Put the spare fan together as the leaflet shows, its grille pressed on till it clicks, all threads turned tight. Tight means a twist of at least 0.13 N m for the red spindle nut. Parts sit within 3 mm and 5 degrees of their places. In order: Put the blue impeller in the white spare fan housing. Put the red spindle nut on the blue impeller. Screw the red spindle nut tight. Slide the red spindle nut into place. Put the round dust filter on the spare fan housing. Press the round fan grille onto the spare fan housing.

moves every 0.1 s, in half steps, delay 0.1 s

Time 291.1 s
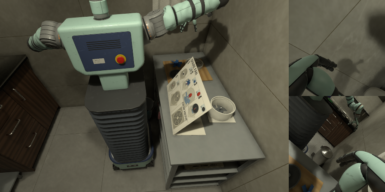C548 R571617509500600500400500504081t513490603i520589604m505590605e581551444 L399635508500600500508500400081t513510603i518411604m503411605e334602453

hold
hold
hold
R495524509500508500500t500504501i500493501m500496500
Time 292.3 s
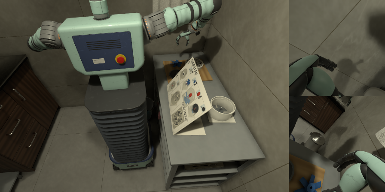C548 R565653519500600499408500539050t513508605i520570606m505571605e578566458 L399635508500600500508500400081t513510603i518411604m503411605e334602453

R474592529501530498500t500502500i500499500m500498500
R481584521501522498500t500497500
R487576511503512499500
R491570504503506499500
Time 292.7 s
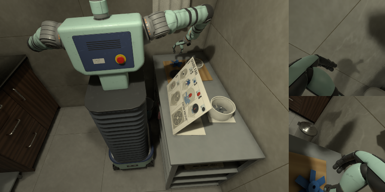C548 R561673525499600499417500556042t513513604i520568606m505568605e574579465 L399635509500600499508499400081t513510603i518411604m503411605e334602453

R495566501501504498500
R498558499
R499550497
R498528499
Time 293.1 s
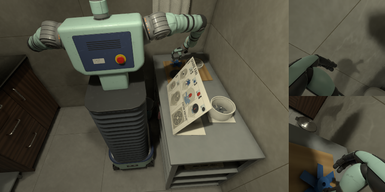C548 R560689526499600499418500557046t513510604i520569606m505568605e570592467 L399635508500600500508500400081t513510603i518411604m503411605e334602453

hold
hold
R499496497
hold
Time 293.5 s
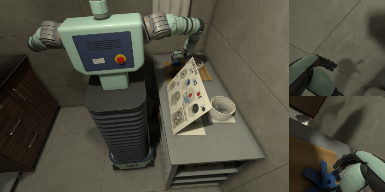C548 R560690526500600499418500557046t513510604i520569606m505568605e569593467 L399635508500600500508500400081t513510603i518411604m503411605e334602453

hold
hold
R500496500
hold
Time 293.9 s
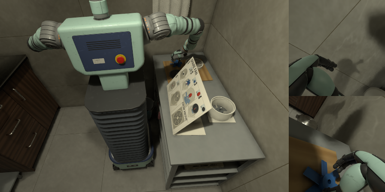C548 R560690526500600499418500558046t513510604i520569606m505568605e569593467 L399635508500600500508500400081t513510603i518411604m503411605e334602453

hold
hold
R499506497t500503500i500499500m500499500
R502516497t500511499i500495499m500495499
